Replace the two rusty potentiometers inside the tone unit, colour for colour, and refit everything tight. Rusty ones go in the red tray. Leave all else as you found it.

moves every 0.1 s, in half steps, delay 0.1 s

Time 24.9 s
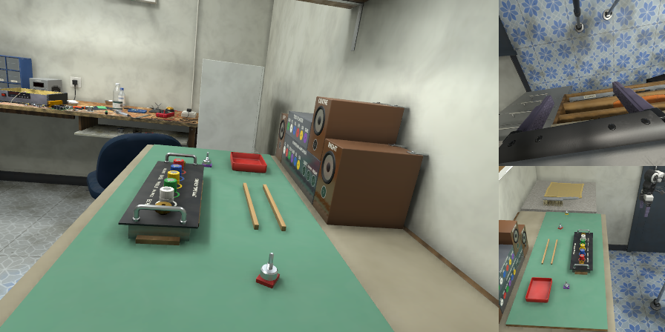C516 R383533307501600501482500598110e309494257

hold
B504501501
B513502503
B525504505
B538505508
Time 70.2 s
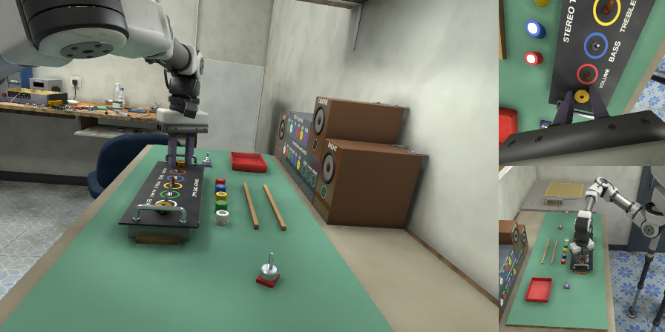C516 R464552427500600500417500444028e453484337

hold
hold
R500500500501484498500
R500500500500458500500
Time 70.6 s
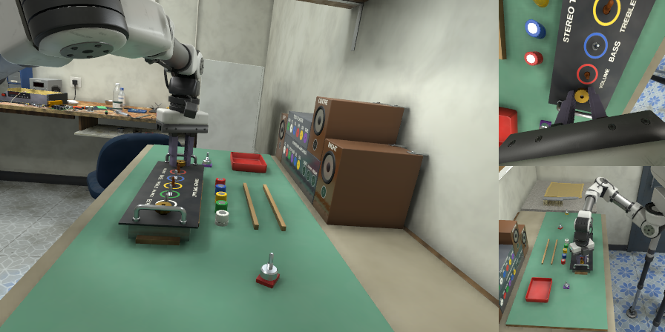C516 R464552427500600500418500443024e453484337

R500500500500430500500
R500500500500408500500
R500500500502394501500e512540497
R500500500500388503500
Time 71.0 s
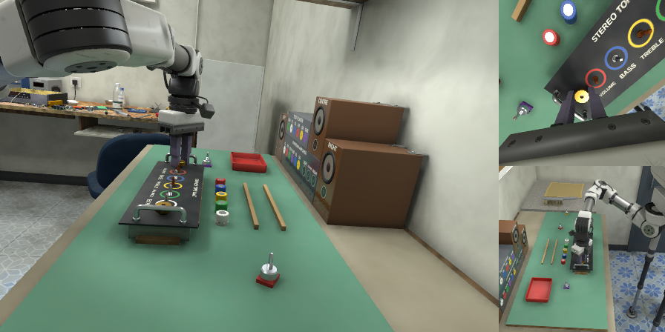C516 R464552427500600500461500408024e454488337

R500498500499388502500
R500500500500388500500
R500500500499388502500
R500498500499388502500
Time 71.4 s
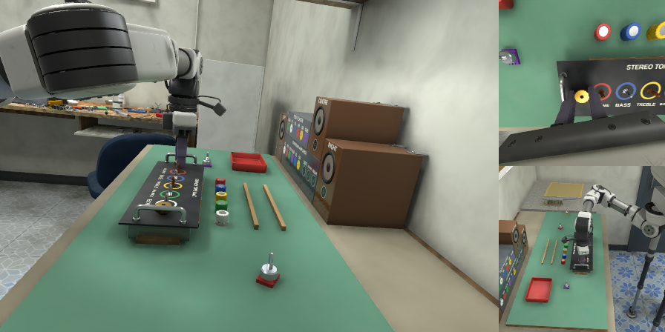C516 R464552427500600500541500409024e456496336

R500498500500388500500e507534500
R501498498500388500500
R501498498499388502500
R501498498499388502500
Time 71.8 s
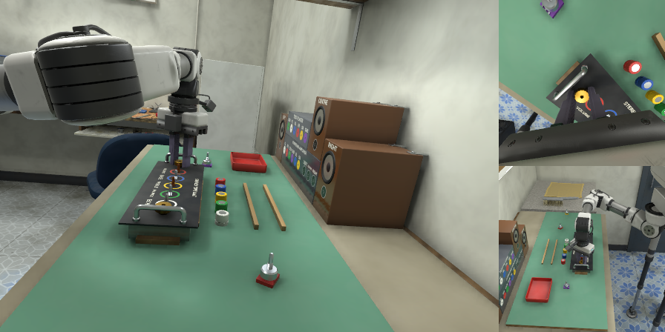C516 R464552427500600500595500468024e458502337

R501498498499388502500
R500498500500388503500e502508501
R501498498500388503500e497486498
R501498498499388502500
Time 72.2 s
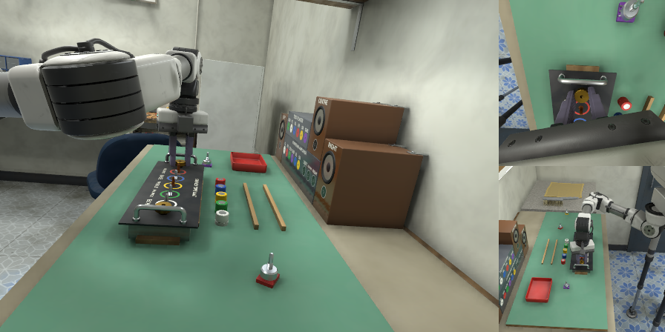C516 R464552427500600500588500547024e458506337

R501498498499388502500
R501498498499388502500
R501498498499388502500e498488499
R501498498499388502500
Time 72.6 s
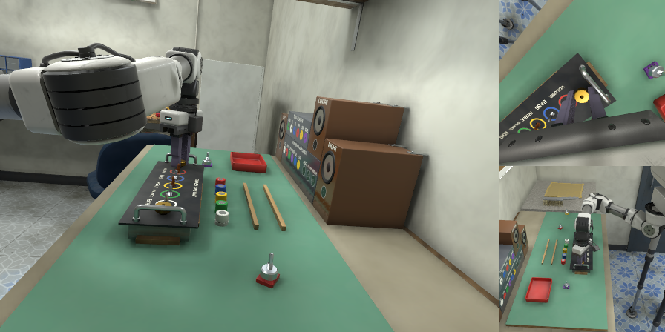C516 R464552427500600500525500597024e459507337

R501498498499388502500
R501498498499388502500e502508501
R501498498500388500500e496478499
R501498498500388500500
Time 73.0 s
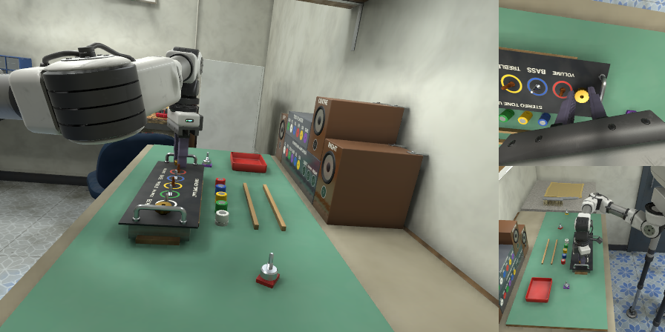C516 R464552427500600500446500584024e458507337

R501498498500398500500
R500498500500416500500
R500498500500444500500
R500498500500474500500
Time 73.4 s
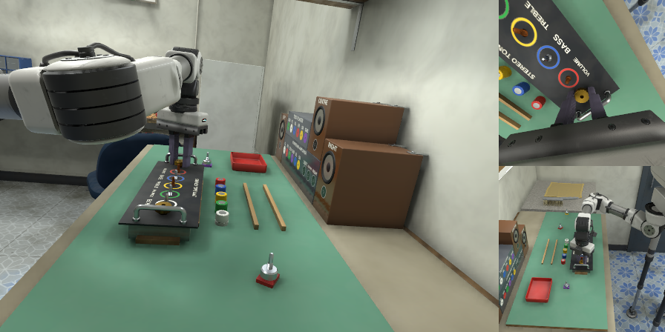C516 R464552427500600500405500531024e458507337

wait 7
R500498500500500500510
R500498500500500500505
hold
hold
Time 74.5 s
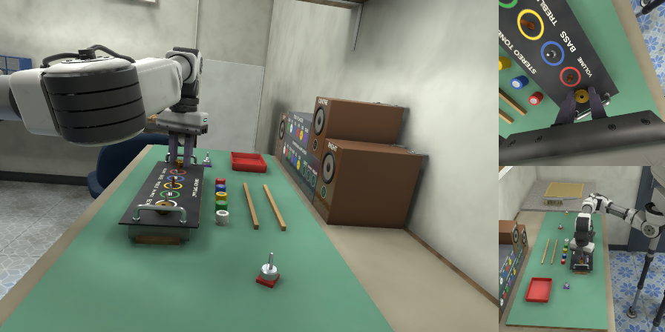C516 R464552427500600500403500525024e459508337

hold
hold
R500500500500514500500
R500500500500540500500
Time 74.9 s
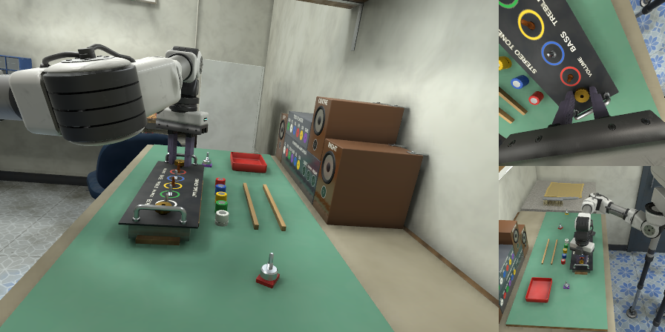C516 R464552427500600500404500526029e459508337

R500500500500570500500
R500500500500594500500
R500500500500608500500
R500500500500612500500
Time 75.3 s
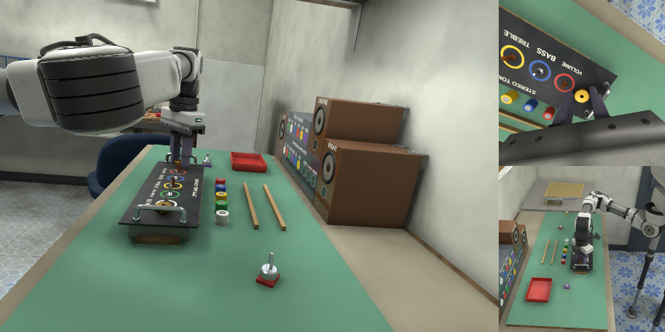C516 R464552427500600500432500573029e458505337

R500500500500614500500
R500500500500614500500
R500500500500612500500
R500498500500612497500
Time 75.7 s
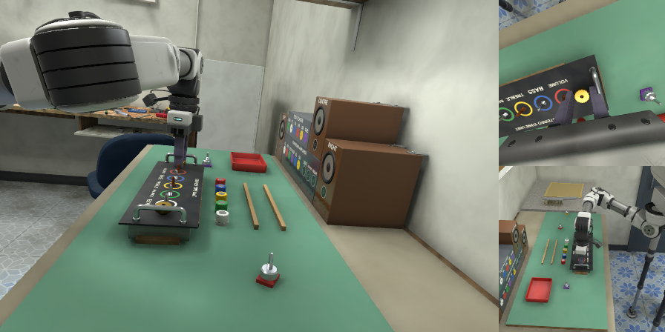C516 R464552427500600500508500600029e457499336

R500500500500612497500
R500500500500612500500
R500500500500614500500
R500500500501614498500
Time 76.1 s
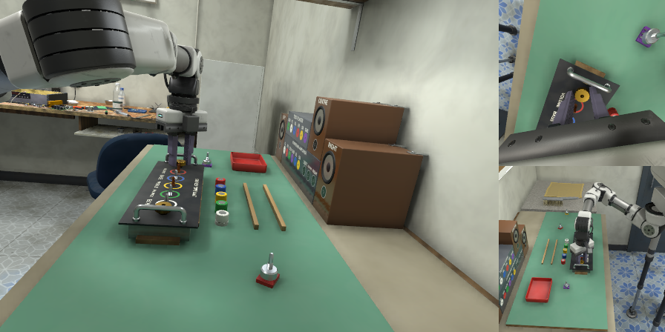C516 R464552427500600500579500561029e455492337

R500500500501612498500e496488499
R500500500500612500500e500500500
R500500500500612500500
R500500500501612498500e500502500
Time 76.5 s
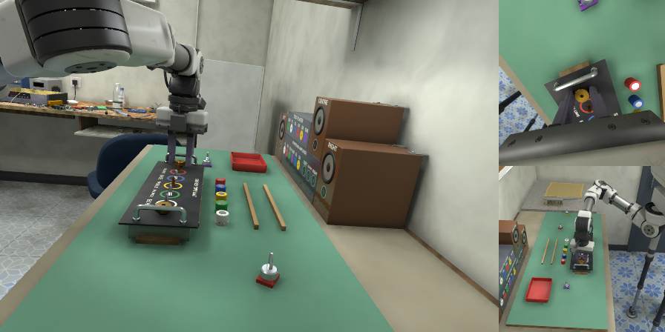C516 R464552427500600500599500483029e454488337

R500498500500612497500e501504498
R500500500500614500500e500500500
R500500500500614500500e502504501
R500500500500612500500
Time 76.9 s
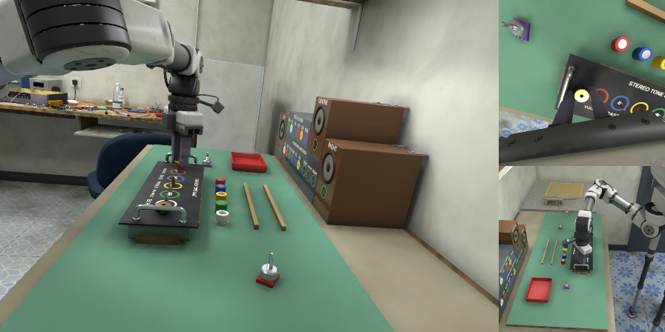C516 R464552427500600500554500416029e454488337

R500500500500612500500e501506498
R500500500498612499500e502502501
R500502500500612497500e500500500
R500500500500614497500e502502501
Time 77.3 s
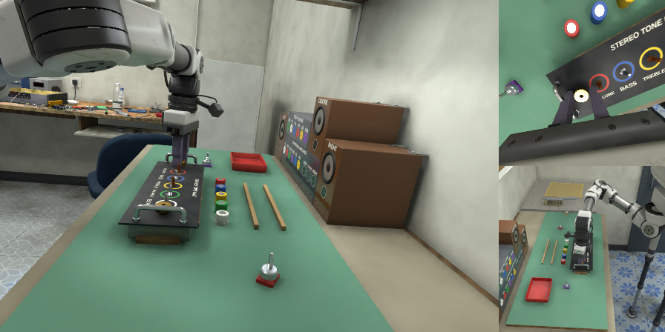C516 R464552427500600500476500403029e454488337

R500500500500604500500
R500500500500586500500
R500500500500558500500
R500498500500526500500
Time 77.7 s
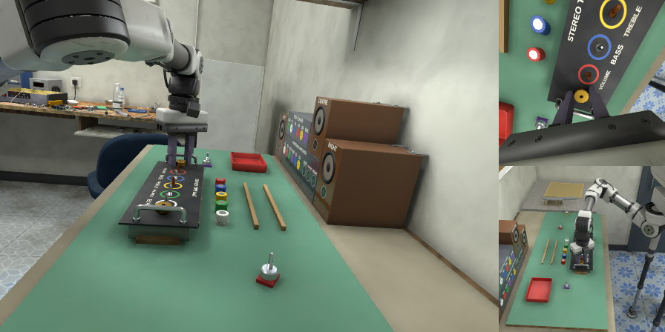C516 R464552427500600500419500441029e453486337

R500500500
hold
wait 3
R500502500
hold
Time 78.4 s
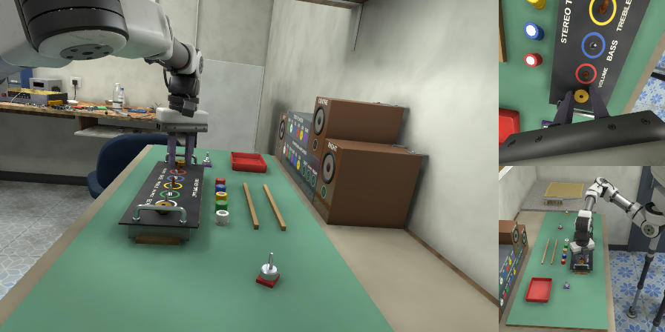C516 R464552427500600500416500446029e453485337

hold
hold
R500500500500500500471
hold
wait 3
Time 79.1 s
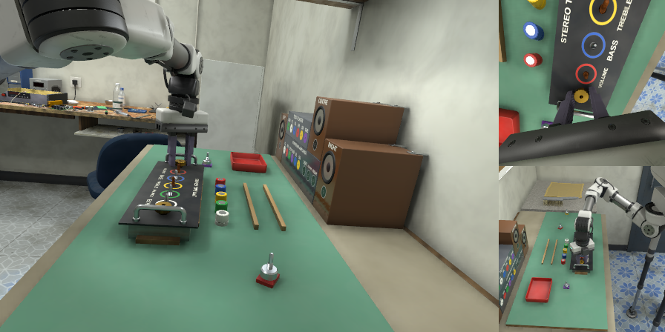C516 R464552427500600500416500446025e453485337

hold
R500500500500486500500
R500500500500458500500e507520498
R500500500500430500500
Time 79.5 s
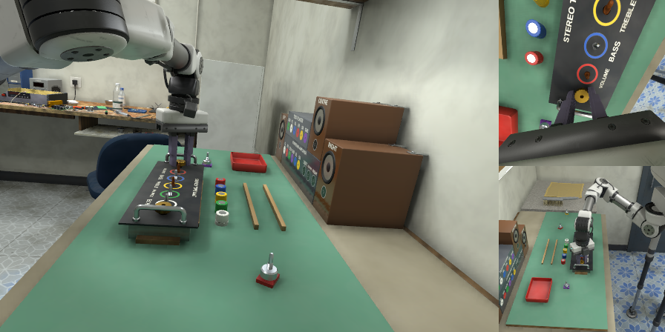C516 R464552427500600500420500440024e453485337

R500500500500406500500
R500500500499392502500
R500500500499388502500
R500500500499388502500
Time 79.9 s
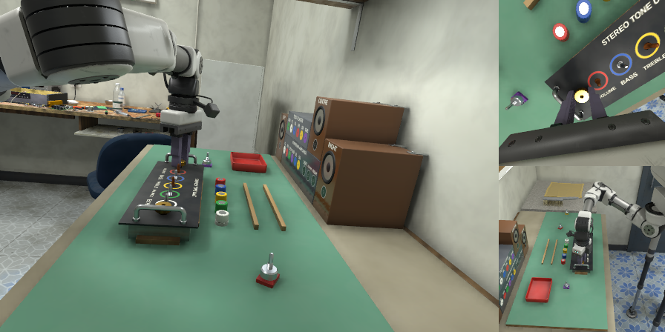C516 R464552427500600500478500403024e455491336

R500500500499386502500e510538500
R500500500499386502500
R500500500499388502500
R500500500499388502500
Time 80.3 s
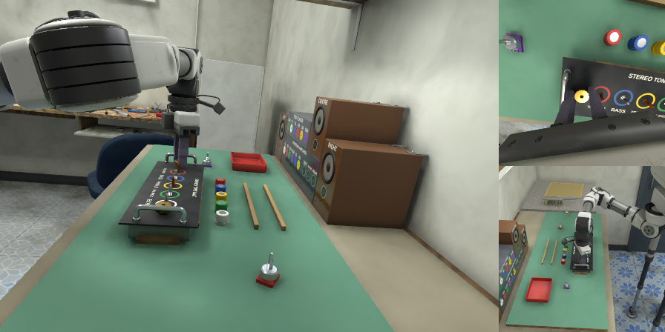C516 R464552427500600500557500418024e457499336

R501500498499388502500
R501500498499388502500
R501500498500386500500
R501500498500386500500
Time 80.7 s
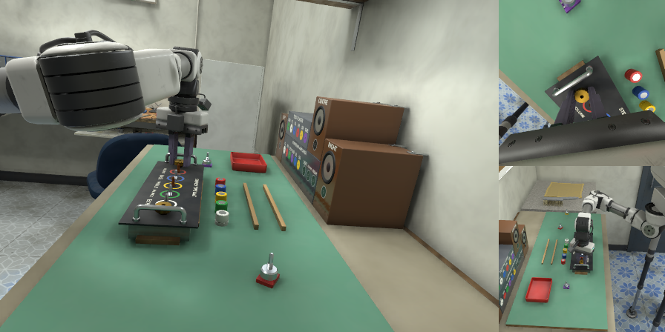C516 R464552427500600500599500486024e458504337

R500500500499388502500e500496497
R501500498499388502500
R501500498499388502500
R501500498499386502500e502510501
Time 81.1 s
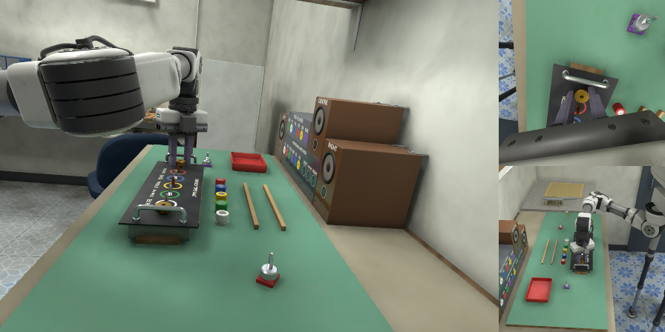C516 R464552427501600500577499563024e458505337

R501500498499386502500e497482500
R501500498499388502500
R501500498499388502500
R501500498499388502500e502508504
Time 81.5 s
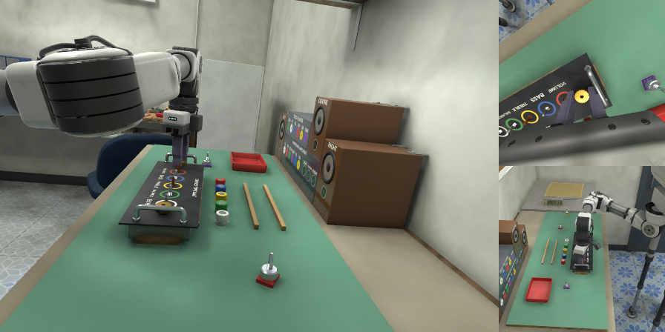C516 R464552427500600501506499600024e458505337

R501500498499388502500e497482500
R501500498497386500500
R501500498497386500500
R501500498500398500500
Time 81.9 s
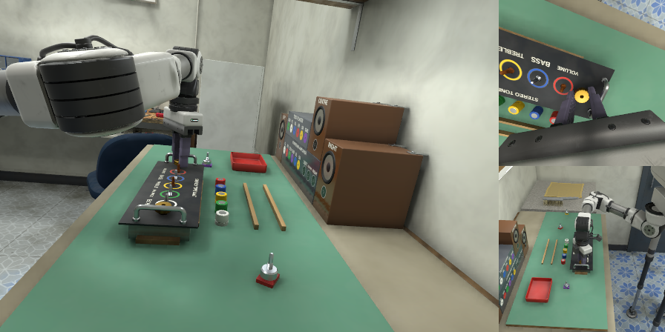C516 R464552427500600500430500571024e458505337

R501500498500416500500
R501500498498442499500
R500500500498472499500
hold
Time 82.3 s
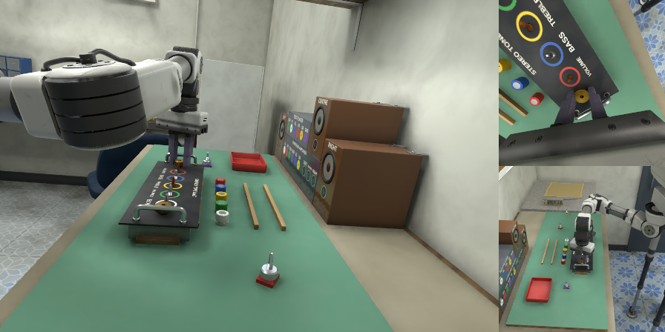C516 R464552427500600500403500526024e459509337

hold
R501500498500500500510
R501500498500500500504
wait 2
R500500500498506499500
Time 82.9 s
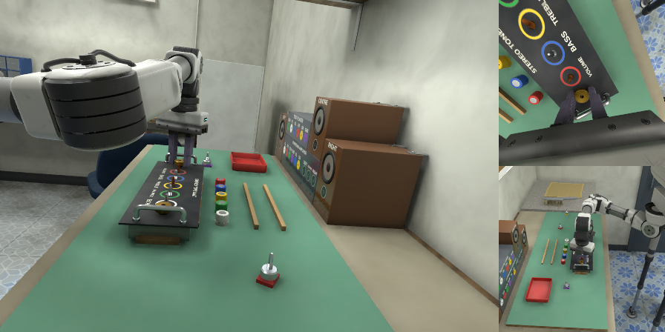C516 R464552427500600500403500524028e459509337

R499500502500530500500
R499500502500558500500
R500500500500586500500
R500500500500604500500
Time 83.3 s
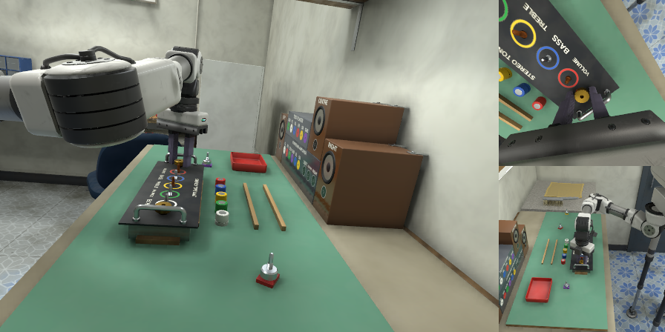C516 R464552427500600500411500545028e459508337

R500500500500612500500
R500498500500614500500
R502498501501614498500
R500500500500614500500
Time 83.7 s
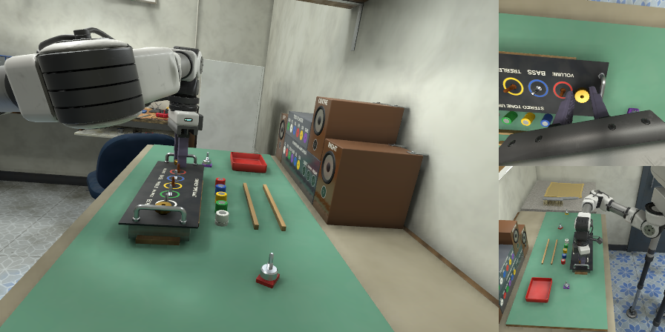C516 R464552427500600500469500595028e458503337

R500502500500614500500
R503500500500614497500
R500500500500614500500
R498500499500614500500
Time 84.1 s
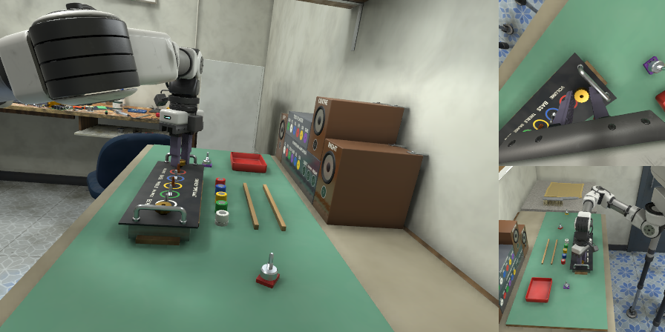C516 R465552427500600500550500587028e456496336

R500500500501614498500
R500500500501614498500
R500500500500614500500
R500500500500612500500e499496502
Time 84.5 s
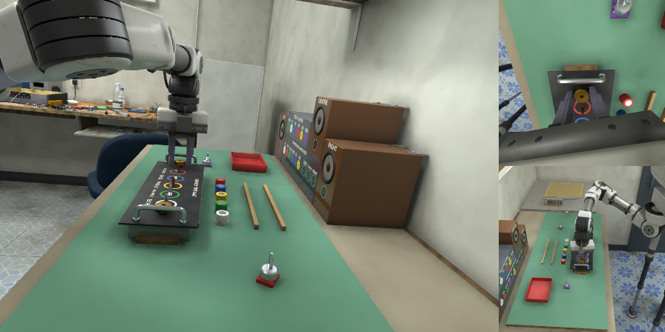C516 R464552427500600500598500521028e454489336

R500500500500612500500
R500500500500614500500e504512501
R500498500498614499500e503506500
R500500500500614497500e499496502
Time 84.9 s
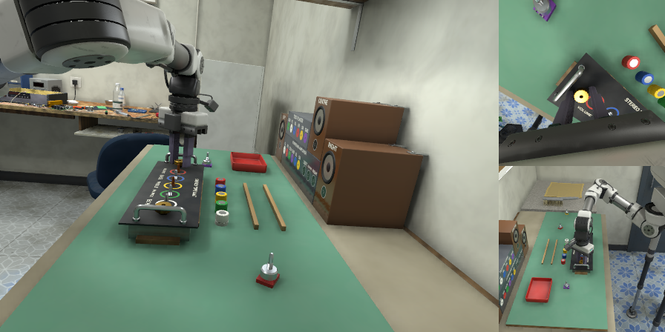C516 R464552427500600500581500442028e454488337

R500500500500614497500e500500500
R500500500500614500500
R500500500500614500500e500500500
R500500500500614500500e502504501
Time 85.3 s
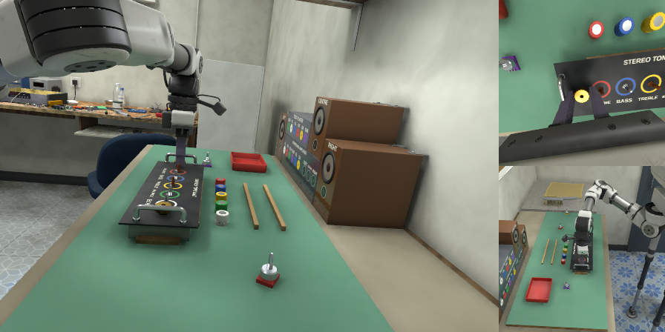C516 R464552427500600500511500401028e453488337

R499500502501612498500e500502500
R500500500500610500500e503508500
R500500500500596500500
R500500500500576500500e498490503
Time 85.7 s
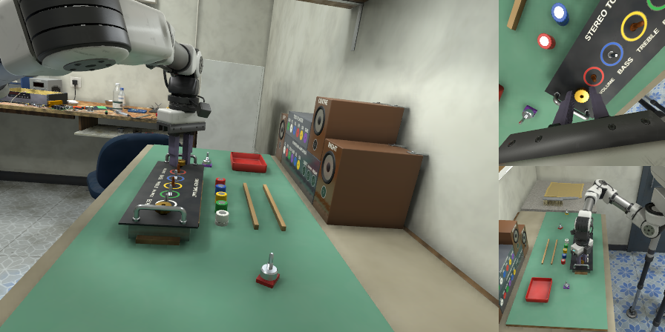C516 R464552427500600500435500424028e454488336

R500500500498544499500
R500500500500516500500
hold
R500500500500500500500
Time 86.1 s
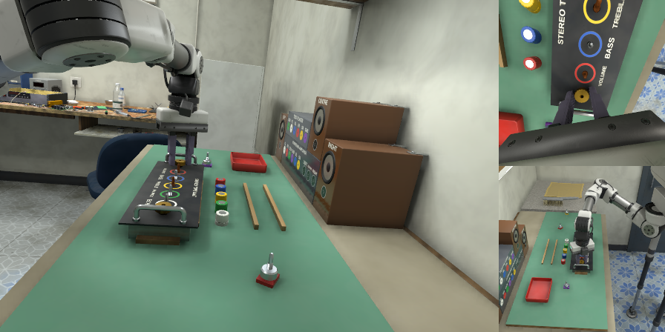C516 R464552427500600500412500452028e453487337

hold
R500500500500500500471
hold
hold
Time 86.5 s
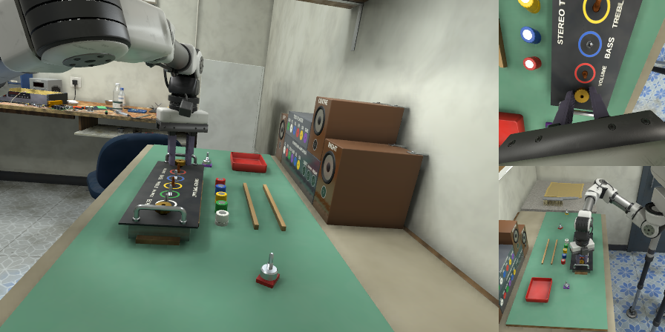C516 R464552427500600500412500453028e453487337

hold
hold
hold
R500500500500494500500
R500500500500470500500
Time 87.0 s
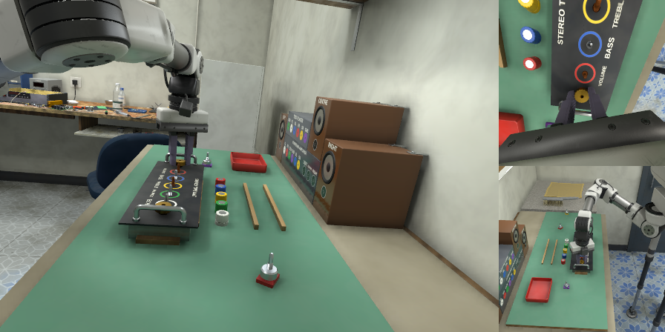C516 R464552427500600500412500452024e453487337

R500500500500442500500
R500500500500414500500
R500500500500396500500
R500500500500388500500e511538498
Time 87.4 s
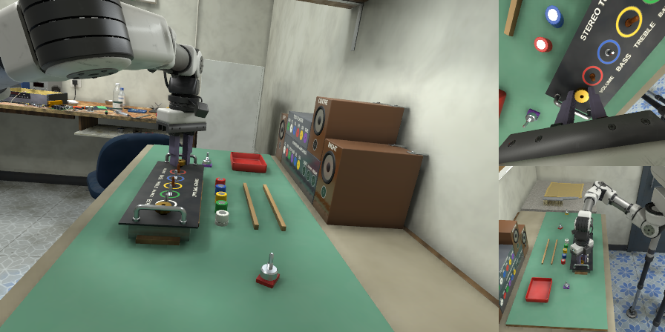C516 R464552427500600500445500417024e454490337

R501500498499386502500
R501500498499386502500
R501500498499386502500
R501500498499386502500
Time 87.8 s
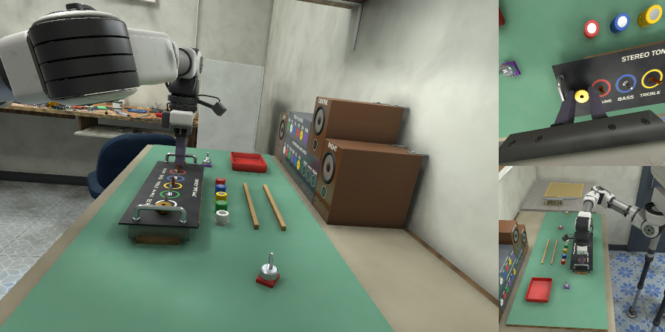C516 R464552427500600500525500403024e456497336

R501500498499386502500
R501500498500386500500
R501500498500388500500e506532502
R501500498499388502500
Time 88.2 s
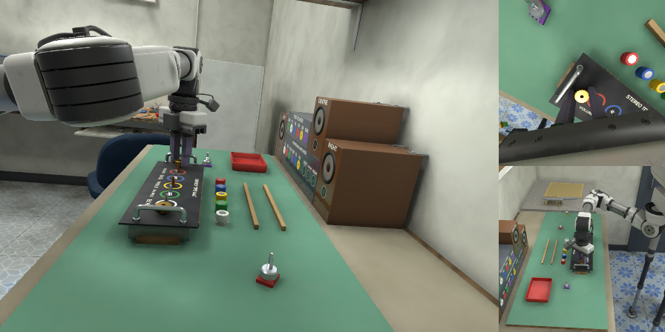C516 R464552427500600500588500453024e458503337

R501500498499386502500e502506501
R501500498499386502500e497484498
R501500498499386502500
R501500498499386502500
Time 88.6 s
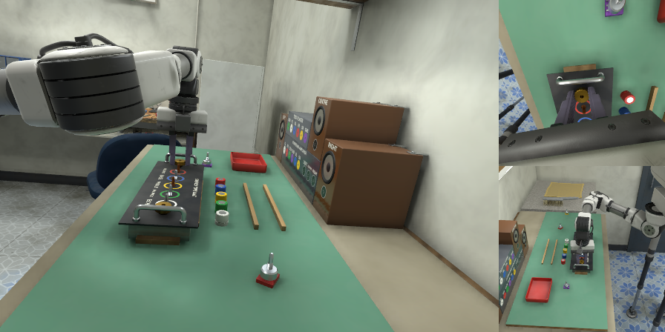C516 R464552427500600500594499534024e458505337

R501500498499386502500e500498500
R501500498499386502500e497482500
R501500498499386502500
R501500498499388502500
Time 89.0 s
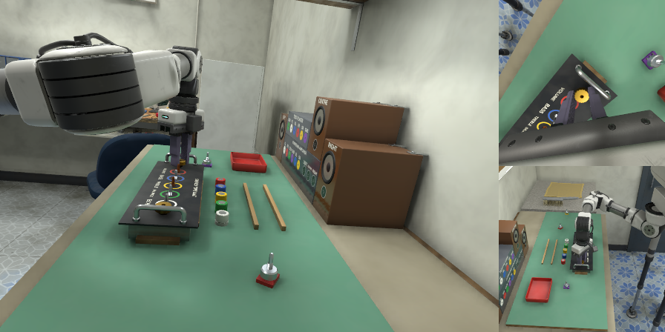C516 R464552427500600501538499593024e458505337

R501500498497388500500e502502504
R501500498497386500500e499484502
R501500498499386502500
R501500498497386500500
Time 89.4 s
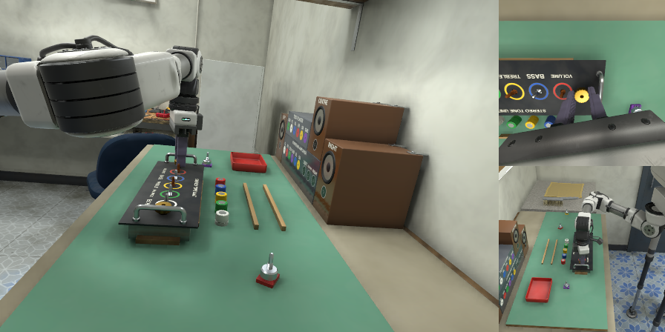C516 R464552427500600501457500590024e458505337

R501500498497388500500
R501500498499402502500
R501500498500424500500
R501500498500456500500
